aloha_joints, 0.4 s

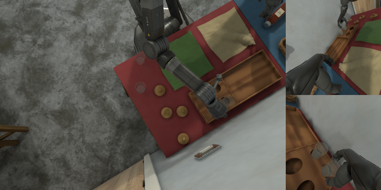R joints 34 22 -12 71 33 -65 -12, 594 -294 857, 0 0 -100, 97 25 0, 57, tips 15 11 125, 24 82 125, 6 83 125, -10 41 60, -22 40 54. L joints 22 48 -25 130 52 -79 12, 375 184 977, 0 0 -100, -79 61 0, 68, tips 15 -6 124, 24 -88 125, 6 -88 125, -10 -40 67, -21 -39 60. Torso joints 372. Base. Camera 454 -646 2057, -12 11 -99, 66 75 0
[0.377, 0.840, -0.435, 2.273, 0.909, -1.383, 0.204, 0.70, 0.015, -0.006, 0.124, 0.024, -0.088, 0.125, 0.006, -0.088, 0.125, -0.010, -0.040, 0.067, -0.021, -0.039, 0.060, 0.588, 0.385, -0.204, 1.238, 0.570, -1.139, -0.216, 0.59, 0.015, 0.011, 0.125, 0.024, 0.082, 0.125, 0.006, 0.083, 0.125, -0.010, 0.041, 0.060, -0.022, 0.040, 0.054, 0.372, 0.000, 0.000, 0.000]

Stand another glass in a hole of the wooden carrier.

[0.377, 0.840, -0.435, 2.274, 0.908, -1.383, 0.205, 0.71, 0.015, -0.005, 0.124, 0.024, -0.089, 0.125, 0.006, -0.088, 0.125, -0.010, -0.040, 0.066, -0.021, -0.039, 0.060, 0.543, 0.454, -0.160, 1.440, 0.588, -1.280, -0.137, 0.60, 0.015, 0.011, 0.125, 0.024, 0.082, 0.125, 0.006, 0.083, 0.125, -0.010, 0.041, 0.065, -0.021, 0.039, 0.060, 0.372, 0.000, 0.000, 0.000]
